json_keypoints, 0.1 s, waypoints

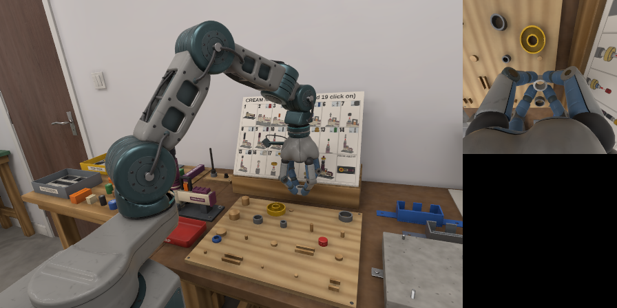R 571 -254 85, 1 0 -100, 63 -77 1, 21, tips 0 -19 158, 21 0 157, 0 21 157, -20 0 157. Base. Camera -156 -351 446, 88 37 -31, 35 -93 -11
{"arm": {"points": [570.0, -253.8, 204.9, 557.8, -238.0, 84.8, 583.9, -269.8, 85.0], "thumb": [0.0, -19.2, 157.5], "index": [20.6, 0.0, 157.1], "middle": [0.0, 21.0, 157.5], "ring": [-19.9, 0.0, 157.2]}, "base": [0.0, 0.0, 0.000]}

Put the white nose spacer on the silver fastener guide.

{"arm": {"points": [569.3, -202.0, 265.6, 559.9, -191.9, 145.6, 577.6, -212.2, 145.5], "thumb": [0.0, -10.1, 153.3], "index": [8.7, 0.0, 151.8], "middle": [0.0, 7.8, 151.2], "ring": [-8.1, 0.0, 151.9]}, "base": [0.2, 0.0, 0.001]}
